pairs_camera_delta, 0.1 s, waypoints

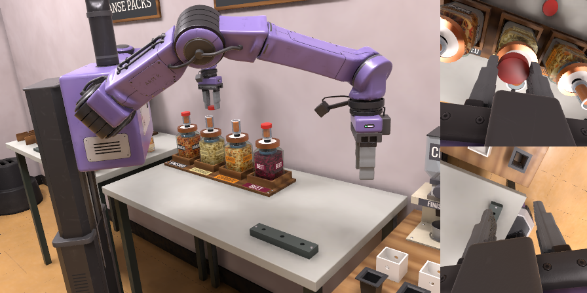R 310 47 846, 9 95 30, -19 31 -93, 51. L -33 -172 1661, 9 95 31, 80 11 -59, 40. Base. Camera 593, -9 -95 -30

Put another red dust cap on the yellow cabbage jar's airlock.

R: position x=+0 y=+0 z=-1 rotation rx=+0.1 ry=+0.2 rz=-0.3 | L: position x=-12 y=+11 z=-33 rotation rx=+2.1 ry=+24.1 rz=+8.2 grip=-8 | base forward=+0 left=+0 turn_left=+0.0
